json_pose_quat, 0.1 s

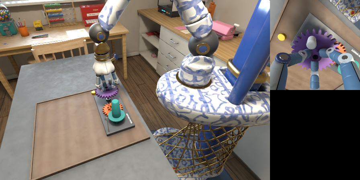R 466 22 110, 1 0 -100, -48 88 0, 18, tips 0 -17 146, 15 9 146, -14 7 146. Base. Camera 335 614 570, -1 -78 -63, -100 0 0
{"arm": {"position": [0.466, 0.022, 0.110], "rotation": [0.003, -0.250, 0.968, -0.001], "gripper": 0.018, "thumb": [0.000, -0.017, 0.146], "index": [0.015, 0.009, 0.146], "middle": [-0.014, 0.007, 0.146]}, "base": [0.000, 0.000, 0.000]}

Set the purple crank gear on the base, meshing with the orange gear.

{"arm": {"position": [0.465, 0.021, 0.104], "rotation": [0.000, -0.252, 0.968, -0.001], "gripper": 0.003, "thumb": [0.000, 0.007, 0.132], "index": [-0.015, -0.010, 0.122], "middle": [0.016, -0.007, 0.124]}}
